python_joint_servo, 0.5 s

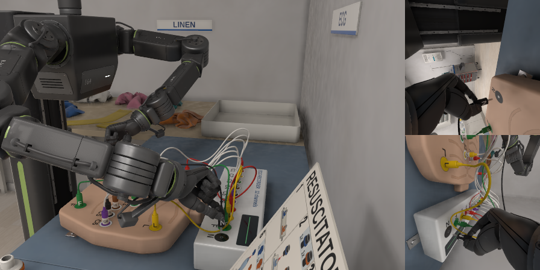R joints 41 66 -47 68 135 -58 -145, 574 -414 115, 75 13 -64, -17 99 1, 2, tips 13 28 104, 13 48 106, 5 38 53, -9 36 47, -18 35 43. L joints 86 6 -119 107 -28 26 26, 236 -168 97, -2 -77 -63, 100 -1 -2, 2, tips 14 -28 104, 13 -48 106, 6 -37 53, -8 -36 47, -18 -35 43. Torso joints 731. Base. Camera 661 -945 431, -20 93 -30, 98 22 0
right.servo_j([0.719, 1.155, -0.824, 1.188, 2.349, -1.007, -2.525])
right.gripper.move(0.002)
right.move_thumb(0.013, 0.028, 0.104)
right.move_index(0.013, 0.048, 0.106)
right.move_middle(0.005, 0.038, 0.053)
right.move_ring(-0.009, 0.036, 0.047)
right.move_little(-0.018, 0.035, 0.043)
left.servo_j([1.500, 0.100, -2.079, 1.871, -0.482, 0.453, 0.461])
left.gripper.move(0.002)
left.move_thumb(0.014, -0.028, 0.104)
left.move_index(0.013, -0.048, 0.106)
left.move_middle(0.006, -0.037, 0.053)
left.move_ring(-0.008, -0.036, 0.047)
left.move_little(-0.018, -0.035, 0.043)
torso.move(0.731)
base.move(0.000, 0.000, 0.000)

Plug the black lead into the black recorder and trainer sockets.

right.servo_j([0.715, 1.150, -0.824, 1.182, 2.347, -1.004, -2.529])
right.gripper.move(0.000)
right.move_thumb(0.014, 0.033, 0.103)
right.move_index(0.014, 0.043, 0.104)
right.move_middle(0.005, 0.038, 0.055)
right.move_ring(-0.009, 0.036, 0.048)
right.move_little(-0.017, 0.034, 0.045)
left.servo_j([1.495, 0.098, -2.083, 1.868, -0.486, 0.448, 0.458])
left.gripper.move(0.000)
left.move_thumb(0.015, -0.034, 0.102)
left.move_index(0.014, -0.041, 0.103)
left.move_middle(0.006, -0.037, 0.056)
left.move_ring(-0.008, -0.036, 0.049)
left.move_little(-0.017, -0.034, 0.045)
